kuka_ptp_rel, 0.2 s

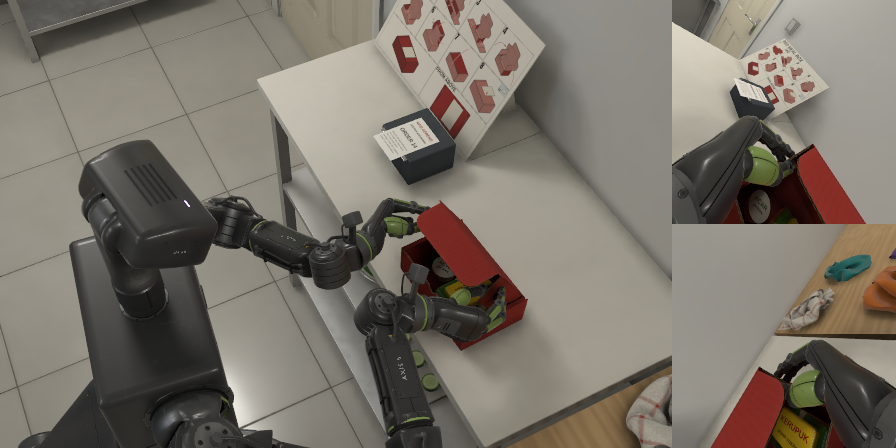R joints 64 21 -81 109 -5 -93 170, 574 -14 986, 80 51 -30, 49 -86 -15, 0, tips 16 43 123, 24 58 126, 6 59 125, -10 43 55, -22 42 51. L joints 27 27 -49 121 -37 -91 153, 538 167 984, 96 -24 -16, -23 -97 8, 1, tips 18 -38 124, 23 -54 127, 6 -54 124, -10 -43 55, -22 -41 50. Torso joints 396. Base. Camera 89 -696 2244, 18 58 -80, 95 -32 -2

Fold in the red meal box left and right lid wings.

R: PTP_REL {A1 -7.54, A2 2.25, A3 -0.06, A4 0.65, A5 -14.88, A6 5.30, A7 1.45}
R: GRIP(0.0)
R: SET_thumb({thumb_x -0.3, thumb_y -0.5, thumb_z 1.2})
R: SET_index({index_x -0.6, index_y -0.5, index_z -1.0})
L: PTP_REL {A1 -2.23, A2 0.43, A3 -0.16, A4 -0.67, A5 -3.81, A6 2.97, A7 1.86}
L: GRIP(0.0)
L: SET_index({index_x 1.0, index_y -0.4, index_z 0.4})
SET_torso({t1 0.8})
